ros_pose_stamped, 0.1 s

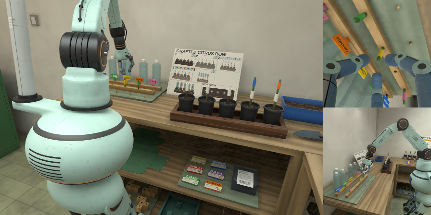R 568 199 147, 31 2 -95, -52 84 -15, 28, tips 0 -22 147, 19 11 146, -19 11 146. Base. Camera -594 -481 474, 86 33 -39, 36 -93 2
pose: {position: {x: 0.5679, y: 0.1989, z: 0.1468}, orientation: {x: -0.282, y: 0.947, z: -0.035, w: 0.152}}
gripper: {position: 0.0278}
thumb: {thumb_x: 0.0000, thumb_y: -0.0218, thumb_z: 0.1466}
index: {index_x: 0.0189, index_y: 0.0108, index_z: 0.1463}
middle: {middle_x: -0.0192, middle_y: 0.0110, middle_z: 0.1465}
base: {forward: 0.0000, left: 0.0000, turn_left: 0.000}

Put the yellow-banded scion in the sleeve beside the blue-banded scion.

pose: {position: {x: 0.5762, y: 0.2164, z: 0.1258}, orientation: {x: -0.290, y: 0.944, z: -0.033, w: 0.157}}
gripper: {position: 0.0277}
thumb: {thumb_x: 0.0000, thumb_y: -0.0218, thumb_z: 0.1464}
index: {index_x: 0.0186, index_y: 0.0105, index_z: 0.1461}
middle: {middle_x: -0.0187, middle_y: 0.0108, middle_z: 0.1463}
base: {forward: 0.0001, left: -0.0001, turn_left: 0.000}
